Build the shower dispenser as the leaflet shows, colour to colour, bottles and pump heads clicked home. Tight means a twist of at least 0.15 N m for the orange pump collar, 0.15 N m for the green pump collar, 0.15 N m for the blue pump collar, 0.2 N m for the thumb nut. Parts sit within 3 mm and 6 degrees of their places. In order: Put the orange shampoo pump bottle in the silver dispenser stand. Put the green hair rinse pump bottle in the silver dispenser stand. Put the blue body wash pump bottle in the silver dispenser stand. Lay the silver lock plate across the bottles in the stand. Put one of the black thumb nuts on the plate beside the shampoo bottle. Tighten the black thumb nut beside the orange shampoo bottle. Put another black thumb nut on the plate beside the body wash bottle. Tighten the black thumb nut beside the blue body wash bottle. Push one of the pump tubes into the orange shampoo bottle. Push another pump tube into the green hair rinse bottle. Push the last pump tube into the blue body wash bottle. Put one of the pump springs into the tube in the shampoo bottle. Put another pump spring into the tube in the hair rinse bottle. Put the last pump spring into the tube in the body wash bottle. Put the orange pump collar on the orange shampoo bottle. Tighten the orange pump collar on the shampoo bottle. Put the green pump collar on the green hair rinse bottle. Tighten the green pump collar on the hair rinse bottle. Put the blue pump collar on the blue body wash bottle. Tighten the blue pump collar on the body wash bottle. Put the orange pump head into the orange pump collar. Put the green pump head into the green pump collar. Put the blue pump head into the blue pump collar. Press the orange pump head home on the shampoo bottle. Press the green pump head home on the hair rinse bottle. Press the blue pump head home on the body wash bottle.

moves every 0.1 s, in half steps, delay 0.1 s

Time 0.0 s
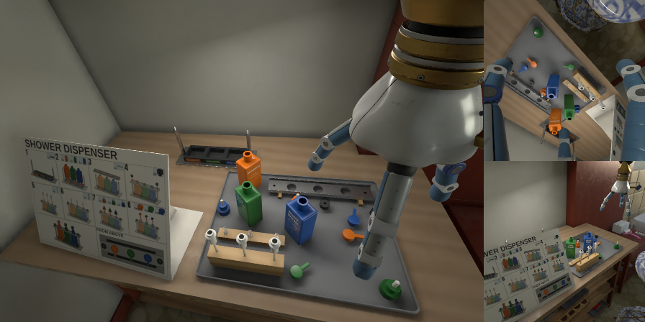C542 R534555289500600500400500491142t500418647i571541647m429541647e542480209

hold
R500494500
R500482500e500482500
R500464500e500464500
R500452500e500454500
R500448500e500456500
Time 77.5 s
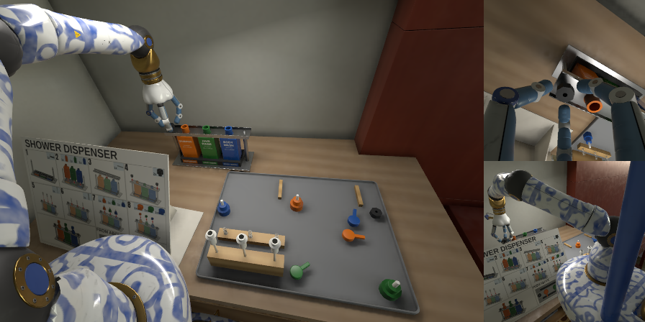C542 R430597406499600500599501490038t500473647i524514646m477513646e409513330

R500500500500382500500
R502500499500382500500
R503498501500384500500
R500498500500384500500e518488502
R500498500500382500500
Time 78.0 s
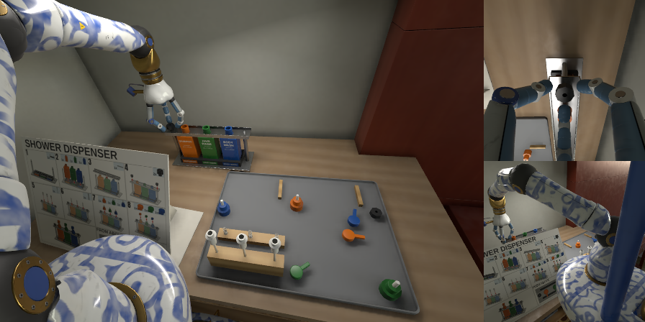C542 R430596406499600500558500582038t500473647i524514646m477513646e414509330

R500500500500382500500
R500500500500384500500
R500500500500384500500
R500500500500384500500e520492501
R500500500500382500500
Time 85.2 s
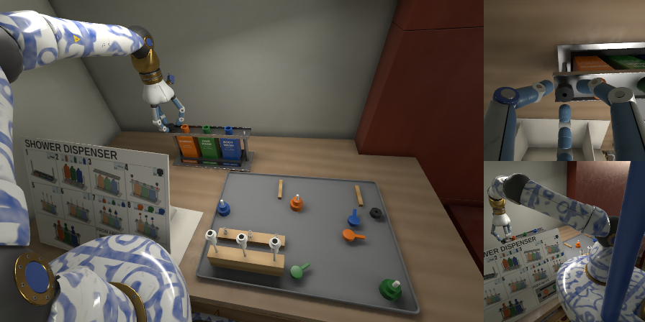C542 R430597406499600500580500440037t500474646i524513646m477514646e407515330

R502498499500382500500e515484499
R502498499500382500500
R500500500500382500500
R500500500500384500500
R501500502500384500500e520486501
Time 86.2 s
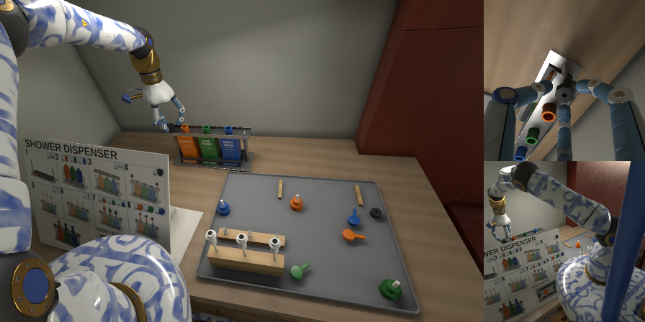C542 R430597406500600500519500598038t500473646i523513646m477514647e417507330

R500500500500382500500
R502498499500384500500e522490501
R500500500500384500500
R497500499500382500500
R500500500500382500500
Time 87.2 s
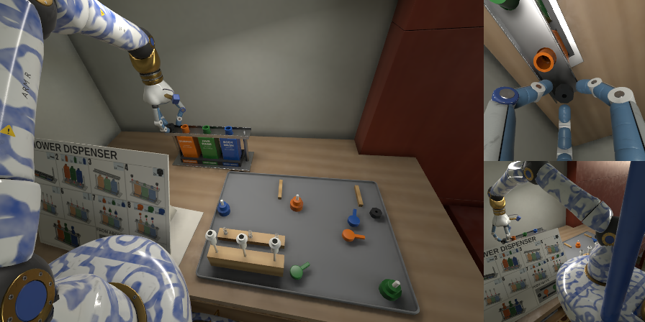C542 R430597406499600500407500464038t500473646i523513646m477514647e430503331

R500498500500396500500
R500500500500414500500e515498501
R500500500501450502500
R500500500501482502500
hold
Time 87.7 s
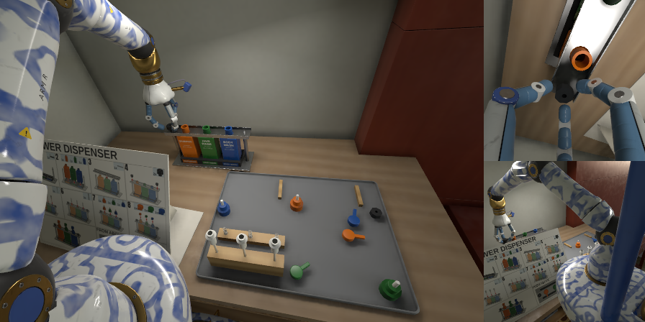C542 R430597406499600500472500404038t500473646i523513646m477514647e435502331

hold
R500502500t500502500i498499500m502498500
R502504499t500505500i496498500m504497500
R502504499
R500504500t500505500i496498500m504497500
Rt500504500i496498500m504498500
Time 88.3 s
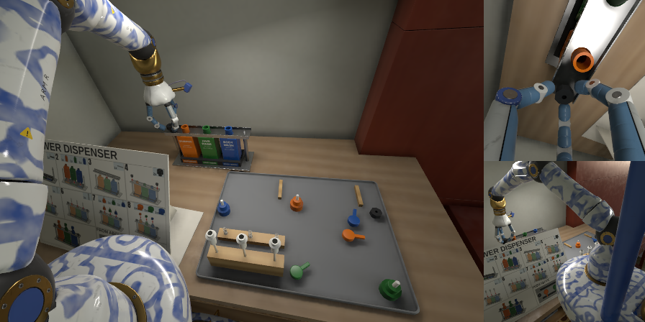C542 R430597406499600500473500404030t500477646i520512646m480512647e436502331

R499502498500506500500t500504500m504498500
R499502498500534500500t500499500i496498500m504498500
R500500500499566498500t500499500i496498500m501500500
R500500500500592500500t500505498i495498498m505496497
R500500500500608500500t500513494i486493492m515490491
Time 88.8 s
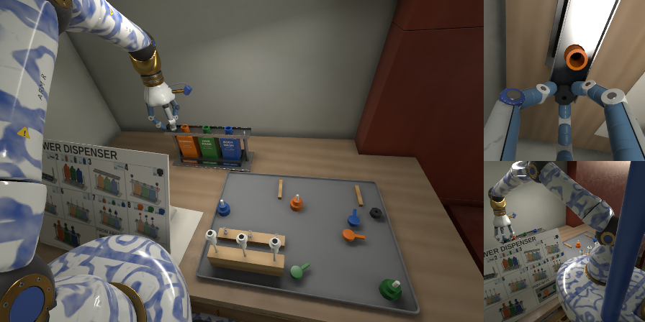C542 R430598406499600500451500413024t500479647i517509647m484511647e434502331

R500500500500616500500t500520490i477488485m523485485e468506499
R500500500498618501500t500520490i476488484m525485483
R498498501500618500500t500518491
R500498500500618500500m523484484
R500498500500618500500i475490485
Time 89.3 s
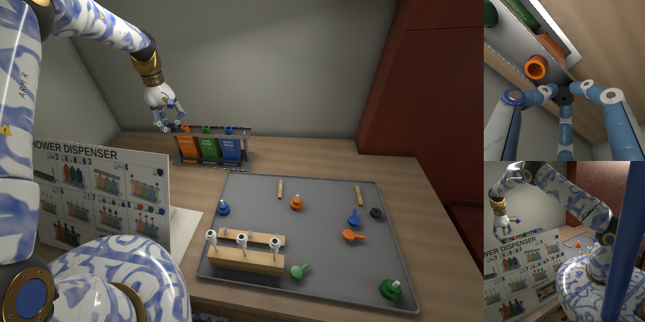C542 R430598406499600500400499497019t500483645i516507645m486511646e427504331

R501498502500616500500e470512500
R501498502500616500500
R501498502500618500500
R501498502500618500500
R501498502500618500500i475492485m522483484
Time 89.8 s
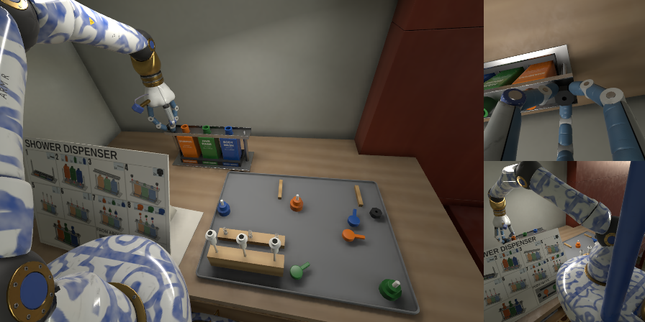C542 R430598406499600500449499586019t500483646i517506645m486511646e420506331

R500498500500616500500e474514499
R502498499500616500500
R503498501500618500500
R502498499500618500500
R502498499500618500500e478516498
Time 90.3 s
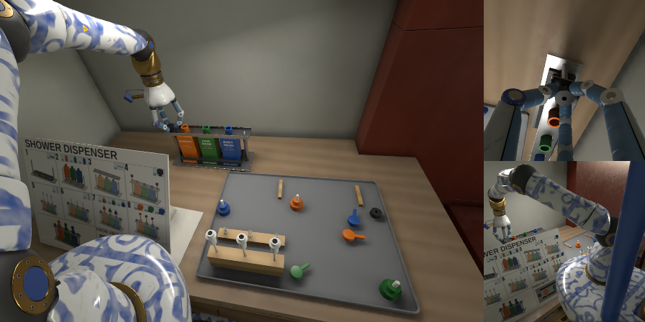C542 R430598406499600500550501587019t500483646i516507645m485510646e414510331

R502498499500618500500
R502496499500616500500
R502498499500616500500t500518490i475492485
R499498498502618499500e476518498
R499496498502618499500
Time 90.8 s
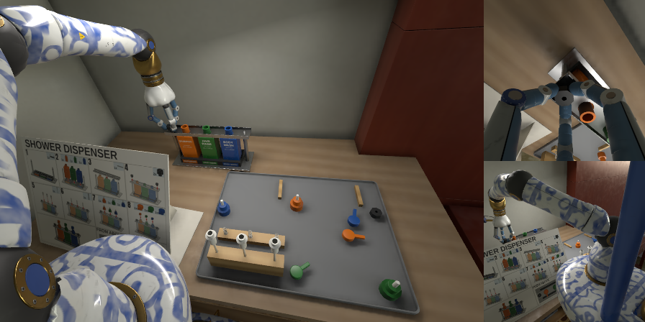C542 R430599406499600500600501498019t500483646i516507645m485510646e410514331

R499498498500618500500
R499498498500618500500
R499496498500618500500
R499496498500614500500e485518499
R499496498500602500500i474493485
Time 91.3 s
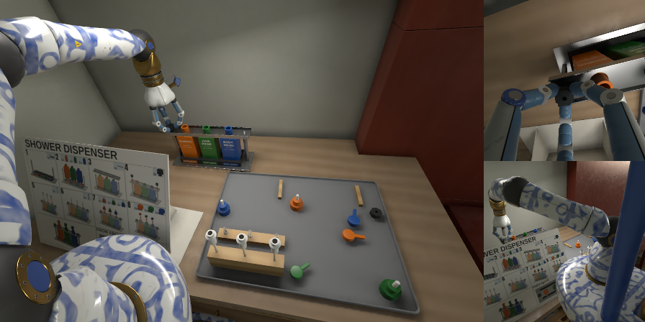C542 R430599406499600500546501411019t500483645i516507645m485510646e406518330

R497496499500586500500
R497496499500552500500
hold
hold
hold
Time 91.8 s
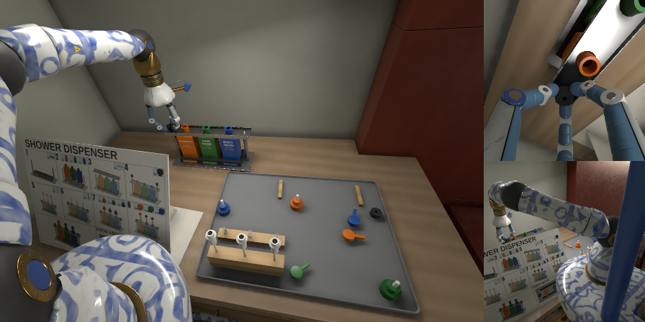C542 R431599406500600500487500401019t500483645i516508645m485510646e404521330

Rt500509496i486496494m512491493
R497494499t500501500i499500500m501500500
R497492499t500499500i501500500m499500500
R497490499500494500500t500499500i501501500m499501500
R499492498500466500500t500499499i500501499m498501499
R502494499500434500500t500498499i500501499m498501500e506490500
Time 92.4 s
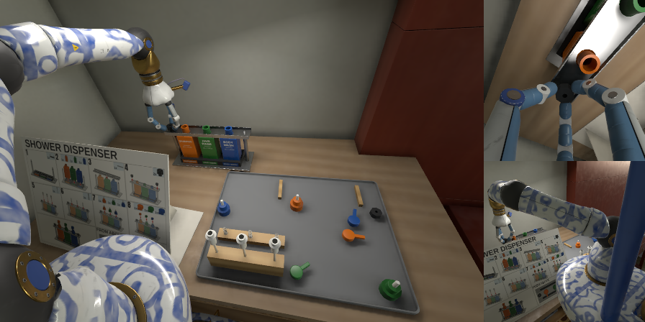C542 R430597406500600500491500400025t500480646i519509647m484511646e403520330

R502496499500406500500t500494499i504504499m494503500
R500498500500390500500t500493500m494502500
R500500500500384500500t500496501i504503501e511486500
R500500500500382500500
R502500499500384500500
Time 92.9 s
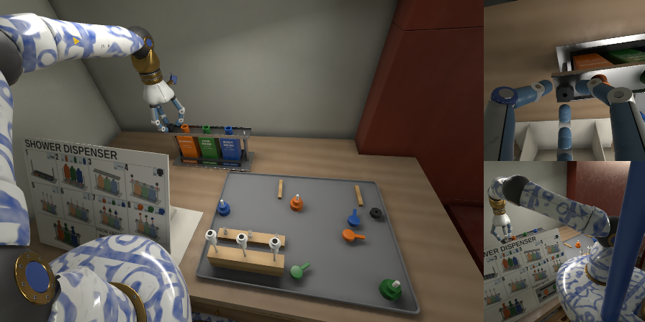C542 R430597406499600500573501432037t500473646i523513646m478514646e406516330

R502500499500384500500
R500498500500382500500e515486499
R500500500500382500500
R500498500500384500500t500499500
R502498499500384500500
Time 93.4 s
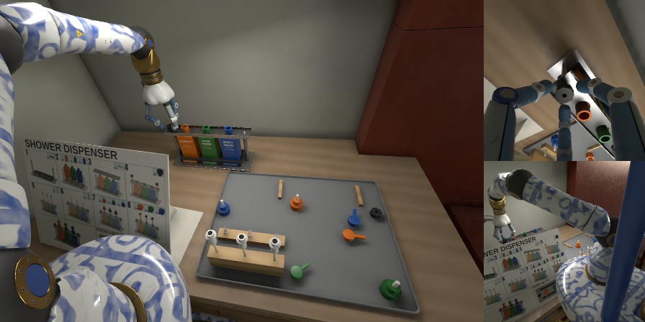C542 R430597406499600500595501531038t500474646i523513647m477514646e410512330

R502498499500384500500e518486502
R500500500500382500500
R500500500500382500500
R500500500500382500500
R500500500500384500500
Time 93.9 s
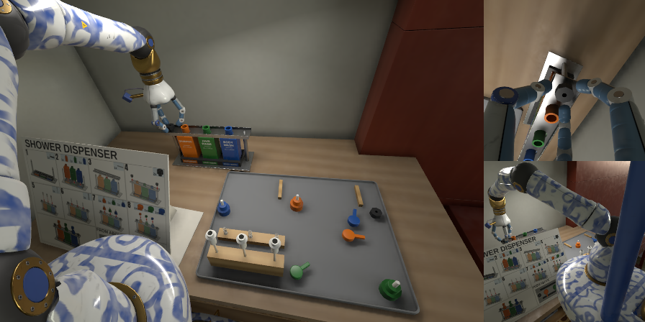C542 R430597406499600500519500598038t500473647i523513647m477514646e416508330

R500498500500384500500e520490501
R500500500500384500500
R500500500500382500500
R500500500500382500500
R500500500500382500500
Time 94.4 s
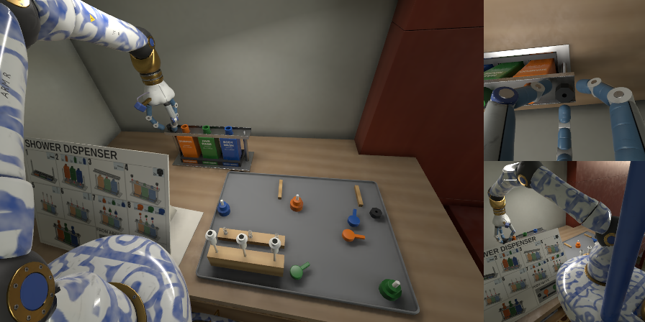C542 R430597406499600500423499564038t500473647i523513647m477514646e422505330

R500498500500384500500e520494501
R500498500500384500500
R499500498500384500500
R502500499500382500500
R502500499500382500500
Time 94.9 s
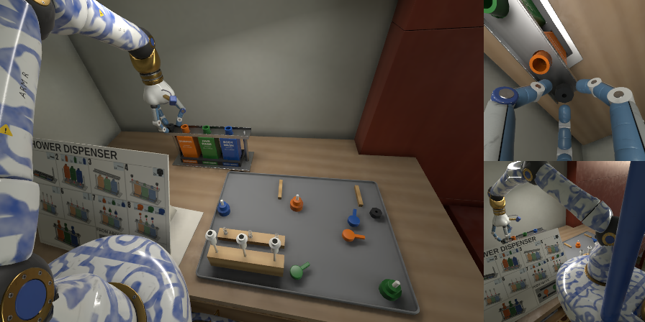C542 R430597406499600500406499465038t500473646i523513647m477514646e428503331

R500500500500386500500
R500500500500398500500e516496498
R500498500501416502500
R499498498501450502500
hold
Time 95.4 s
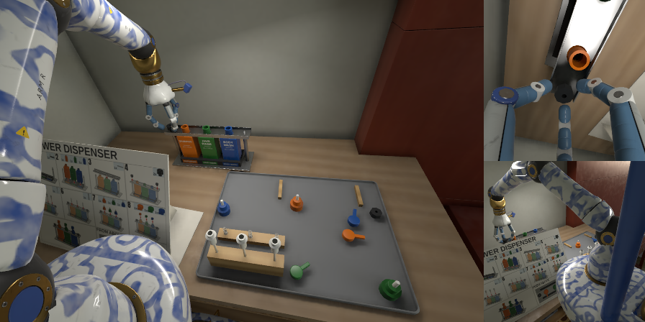C542 R430597406499600500469499405038t500473646i523513647m477514646e434502331

R500500500500498500500
hold
hold
R500500500t500503500i497499500m501499501
R500502500t500505500i495498500m503498501
R500504500i495497500
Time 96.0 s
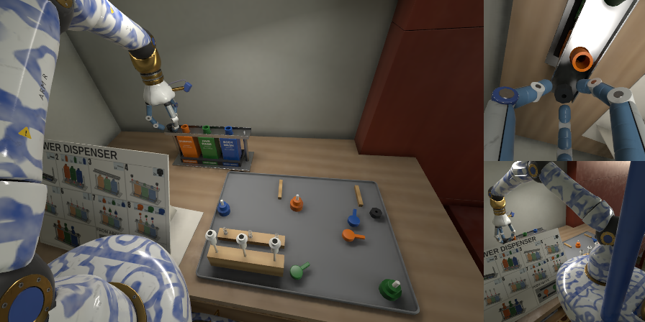C542 R430597406499600500472500404038t500473646i523513647m477514646e435502331

R500504500t500505500i495497500m505497500
R500504500t500505500i495497500m505497500
R500502500500504500500t500505500i495497500m505497500
R500502500500532500500t500505500i499500499m505497499
R500500500500566500500t500504498i494496497m506496497
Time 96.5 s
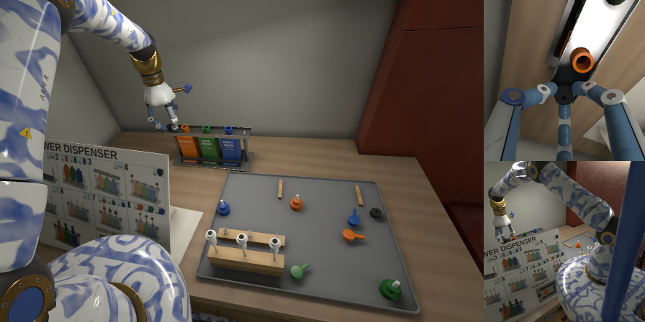C542 R430598406499600500471500404024t500481647i517510647m483510647e435503332

R500500500500594500500t500511494i484491491m515490491
R500500500500608500500t500518490i475486485m523485485
R500500500499616498500t500519490i474486483m524484484e467506497
R500498500499618498500t500519490m523484484
R500498500500618500500
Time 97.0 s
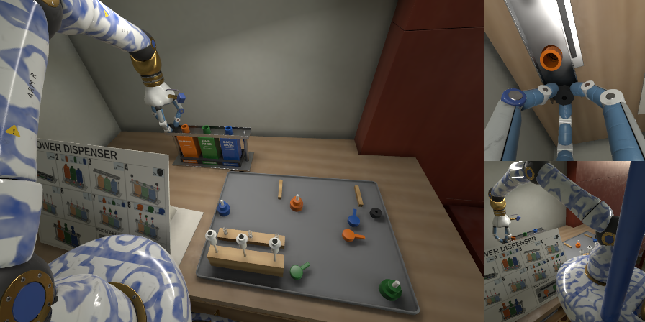C542 R430598406499600500416499446020t500482646i515509646m485510646e430503331

R502498499500618500500
R503498501500618500500e472510500
R503498501500616500500
R500498500500616500500
R502498499500618500500
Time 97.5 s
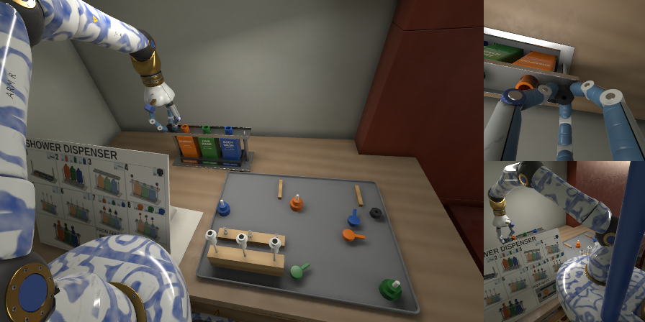C542 R430598406499600500412499548020t500482646i515509646m486510646e423505331

R502498499500618500500e472514500
R502498499500616500500m521483485
R502498499500616500500
R502498499500618500500
R502498499500618500500
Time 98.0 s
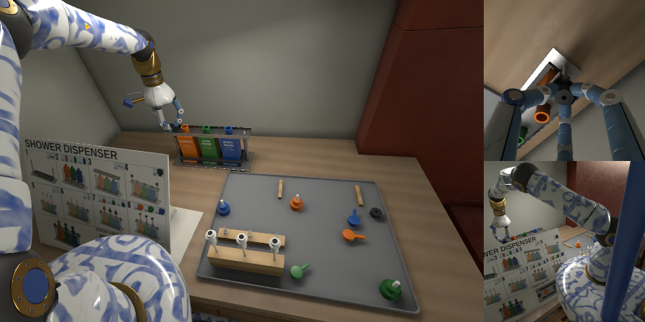C542 R430598406499600500510500600020t500482646i515509646m485510646e416508331

R502498499500618500500e476516498
R502498499500618500500
R500498500500616500500
R499498498500616500500
R499498498500618500500e478518498
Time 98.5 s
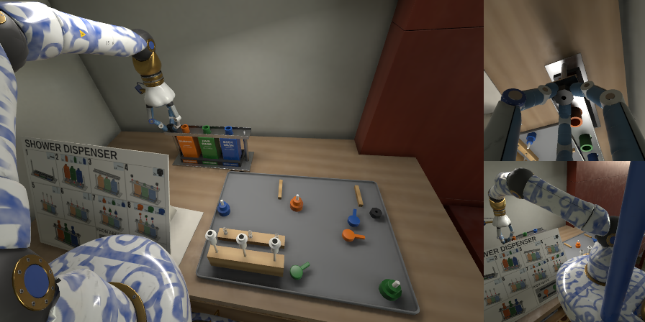C542 R430599406499600500592501539019t500482646i515509646m485509646e411512331

R499498498500618500500
R499498498500618500500
R500498500500618500500
R500498500500618500500e483520500
R497498499500616500500
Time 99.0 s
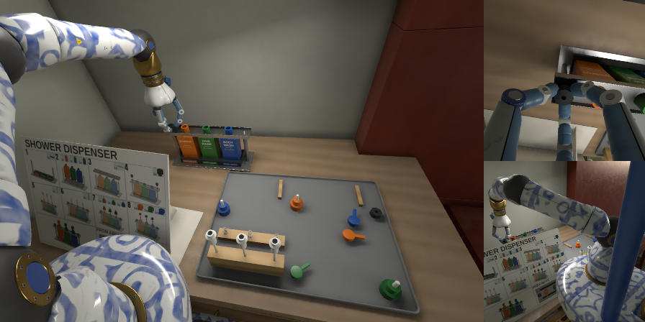C542 R431599406499600500579501438019t500482646i515509646m485509646e407516331

R497498499500614500500i477485484
R498498501500604500500
R498498501500586500500
R498498501500550500500
R500498500500518500500
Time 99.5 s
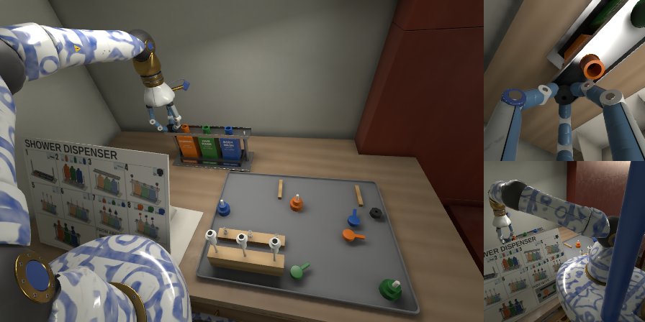C542 R430599406499600500495500400019t500482646i515509646m485510646e404520330

hold
hold
R498496501t500510495i487492493m511491493
R498494501t500499500i499500500m501500500
R498492501i501500500m499500500
R500492500500494500500t500499500i501501500m499501500e498504501
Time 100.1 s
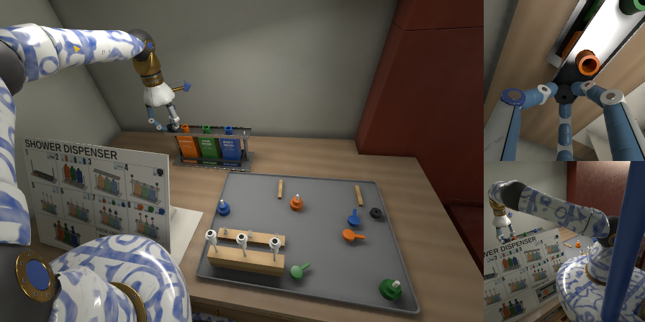C542 R430598406499600500487500401023t500481646i517509647m484511647e404520330

R500492500500466500500t500498500i500500499m498500500
R502494499500434500500t500498500i501501499m498501500
R502496499500406500500t500493500i506503499m494503500
R502500499500390500500t500495500i506503499
R500500500500384500500t500496500i504502500m495502500e511486500
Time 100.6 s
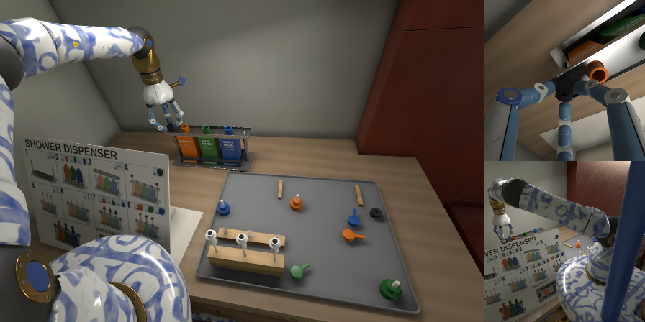C542 R430597406499600500538500408032t500475646i521512646m480512647e405518330

R500498500500382500500
R502498499500382500500
R502500499500382500500
R500500500500384500500e513486500
R500500500500384500500
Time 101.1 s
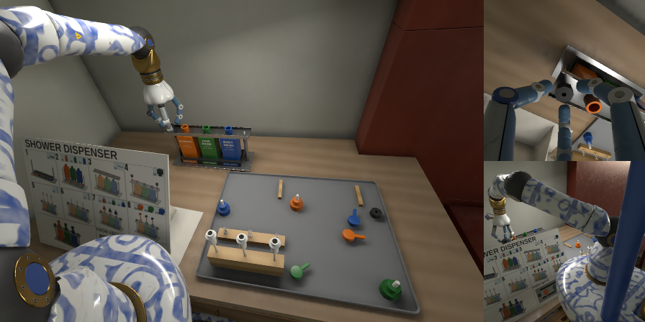C542 R430597406499600500599501489038t500473646i524513646m477514647e409514330

R501498502500382500500
R502498499500382500500
R502500499500384500500e517486500
R500500500500384500500
R500500500500382500500
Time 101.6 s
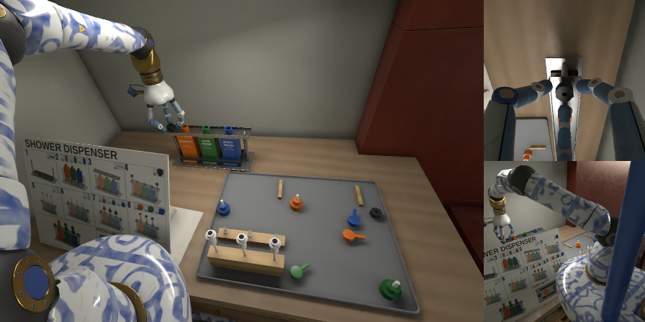C542 R431597406500600500558500581038t500473646i524513646m477514647e413510330

R500498500500382500500
R500500500500384500500e520490501
R500500500500384500500
R500500500498382501500
R500498500500384500500
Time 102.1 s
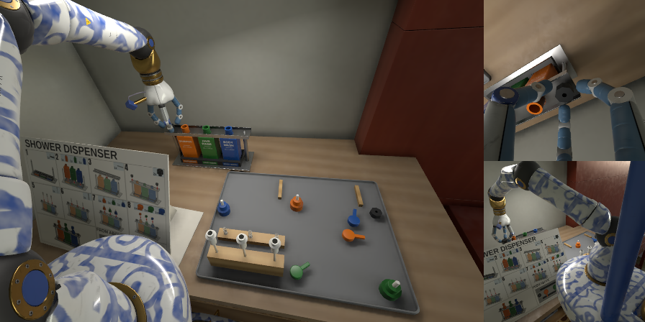C542 R430597406499600500457499590038t500473646i524513646m477514647e419506330

R500498500500396500500
R500500500500416500500e513496501
R500500500500450500500
hold
hold
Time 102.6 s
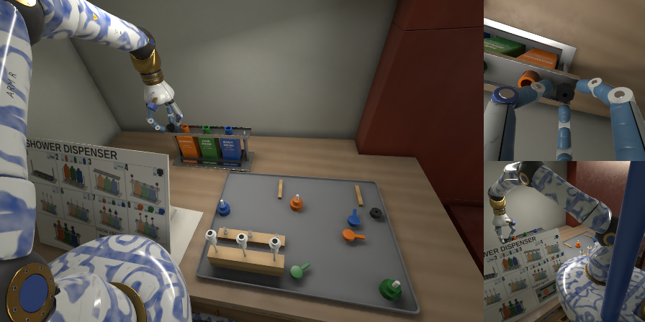C542 R430597406499600500408499539038t500473646i524513646m477514647e424504331

hold
R500502500t500503500i498499500m503498500
R500504500t500505500i496498500m505497500
R500506500i496498500
R500506500t500505500i496498500m505497500
Rt500505500i496498500m505497500
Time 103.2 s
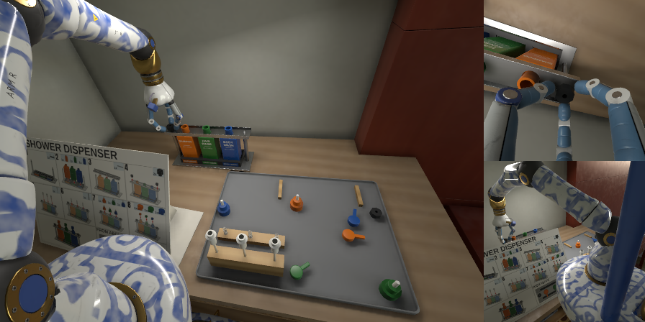C542 R430598406499600500408499540030t500477646i521512646m480511647e424505331

R502502499500504500500t500505500i496498500m504497500
R500500500500530500500t500499500i496497500m501500500
R499500498500560500500t500503498i496497498m505497497
R499502498500586500500t500511495i487493493m514491492
R502500499500600500500t500519492i479491488m521486487
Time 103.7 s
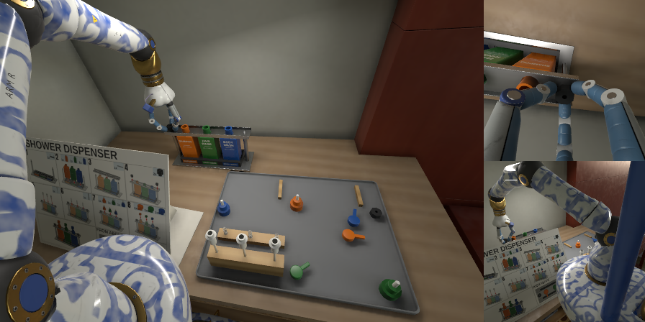C542 R430598406499600500419499558023t500480647i517509647m484510647e422505331

R502498499500606500500t500521490i476489485m525483483e475514501
R501498502500608500500i476489485m524483483
R501498502500610500500t500519490i475490485m523482483
R501498502500610500500
R501498502500608500500i475491485
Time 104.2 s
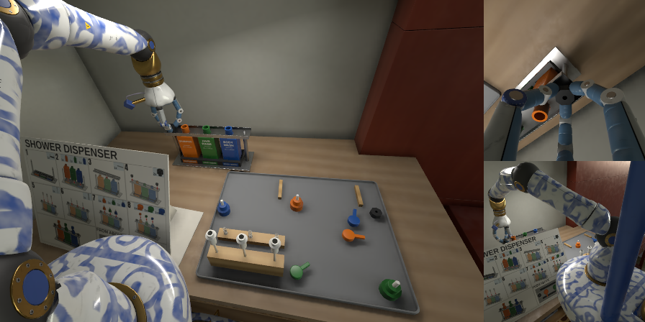C542 R430599406500600500490500599019t500483646i517507646m486510646e417508331

R501498502500608500500e478514498
R502498499502608499500
R502498499502606499500i475492485m523481483
R502498499500596500500
R503498501500578500500
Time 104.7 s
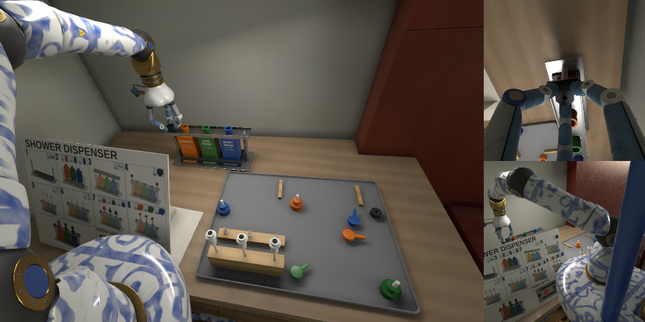C542 R430599406500600500577500563019t500483646i516507646m486510646e412511330

R502498499500546500500
Ri475492486m523482484
hold
hold
R502498499500520500500i475493486m523481483e493506498
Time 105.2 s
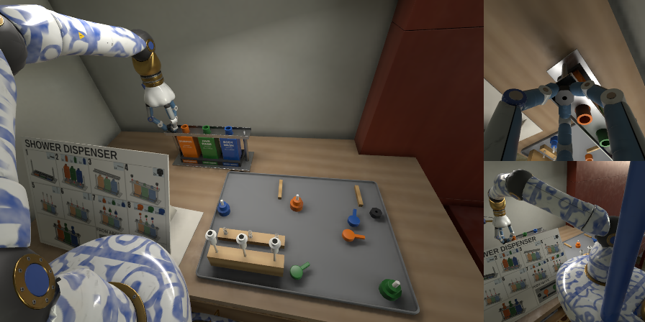C542 R430599406499600500598501522019t500483646i516508646m485510646e410513331

R502498499500544500500
R502496499500562500500
R502498499500568500500
R501498497500564500500
R501496497500554500500
